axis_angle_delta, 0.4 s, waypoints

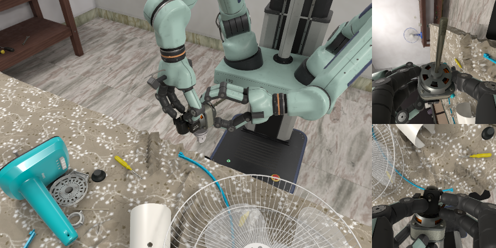R 696 -150 251, 4 14 -99, -36 -92 -14, 20, tips 0 -22 158, 15 21 160, -15 21 159. L 623 -99 240, 26 -93 -25, -7 24 -97, 61, tips 0 45 176, 15 -35 178, -15 -42 178. Camera 1224 128 777, -65 -33 -68, -45 90 -1

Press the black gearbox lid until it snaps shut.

right position: -0.4 -0.2 2.5; rotation: 0.07 -0.87 -0.49 0.1; gripper: 2.1; thumb: 0.0 0.0 0.0; index: 0.0 0.0 0.0; middle: 0.0 0.0 0.1
left position: 0.0 -0.1 0.4; rotation: -0.58 -0.80 -0.15 1.4; gripper: 4.6; thumb: 0.0 -3.4 -1.0; index: 0.0 2.1 -0.6; middle: 0.0 2.0 -0.4
